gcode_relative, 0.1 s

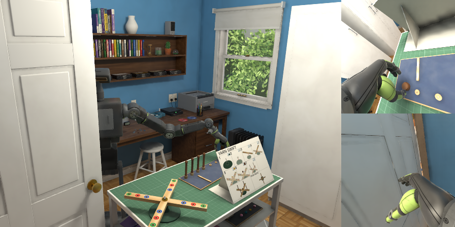R 390 -280 536, 70 51 -50, 69 -66 29, 96, tips 15 -12 123, 21 106 124, 4 106 125, -13 107 122, -28 104 102. L 170 836 104, 0 -2 -100, -43 -90 2, 46, tips 15 -16 125, 24 -77 126, 6 -77 126, -10 -40 66, -22 -39 60. Base. Camera 1803 33 886, -93 24 -27, 25 97 1

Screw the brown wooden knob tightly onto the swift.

T2 G91 G1 X-5.2 Y4.1 Z-10.9 A0.0 B0.0 C0.0 S46.4
